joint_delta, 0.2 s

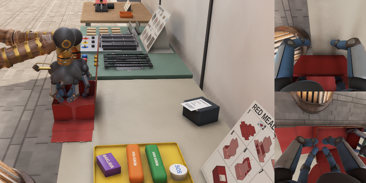R joints -15 -4 8 110 19 -107 -33, 481 -106 119, -6 30 -95, 71 69 17, 28, tips 0 -24 179, 23 0 178, 0 23 179, -23 0 179. L joints -17 -2 5 96 -3 -96 -126, 514 164 23, 0 5 -100, 74 67 3, 101, tips 0 60 179, 60 0 179, 0 -60 179, -59 -1 178. Torso joints 563. Base. Camera 584 -1379 705, 14 90 -41, 99 -14 3

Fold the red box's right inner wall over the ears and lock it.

R498406499588463620457509t500496500i505500500m500505500r495500500 L492504492475471515525498t500500500i500501500m492501502r483503503 T499
